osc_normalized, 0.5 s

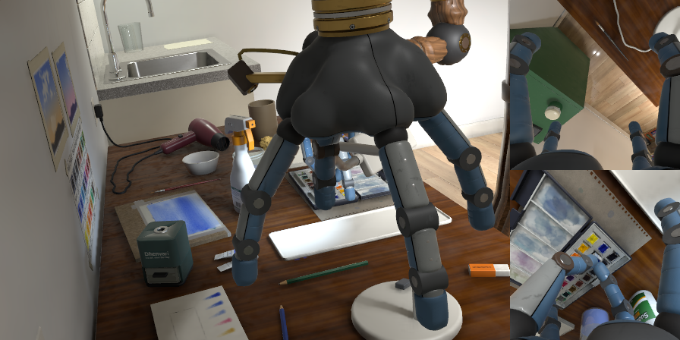R 464 -59 59, 0 0 -100, 100 -5 0, 0, tips 0 -8 177, 116 0 177, 0 9 177, -126 0 173. L 680 661 288, 0 0 -100, 0 -100 0, 195, tips 0 110 179, 110 0 179, 0 -110 179, -110 0 179. Base. Camera 848 1082 526, -17 -93 -34, -97 22 -12

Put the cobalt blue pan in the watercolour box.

[0.023, -0.035, -0.099, 0.000, -0.007, 0.028, 1.00, 0.000, 0.000, 0.000, 0.000, 0.000, 0.000, 0.000, 0.000, 0.000, 0.000, 0.000, 0.000, 0.000, 0.000, 0.000, 0.000, 0.000, 0.000, -1.00, 0.000, 0.000, 0.000, 0.000, 0.000, 0.000, 0.000, 0.000, 0.000, 0.000, 0.000, 0.000, 0.000, 0.000, 0.000]
